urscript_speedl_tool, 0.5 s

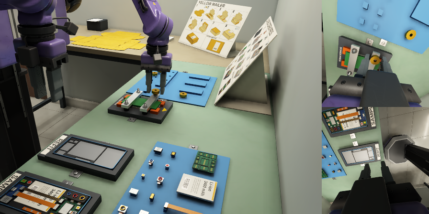R -245 254 540, 0 100 0, -95 0 32, 33. L -4 353 815, 0 100 0, 99 0 -16, 35. Base. Camera 411, 2 46 89, 100 -4 0

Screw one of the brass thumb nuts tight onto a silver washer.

speedl(in_tool([0.000, 0.000, 0.000, 0.00, 0.00, 0.00]), a=5) # right
rq_move(165) # right
speedl(in_tool([-0.001, 0.000, 0.000, 0.00, 0.00, 0.42]), a=5) # left
rq_move(255) # left
set_base([0.000, 0.000, 0.000])
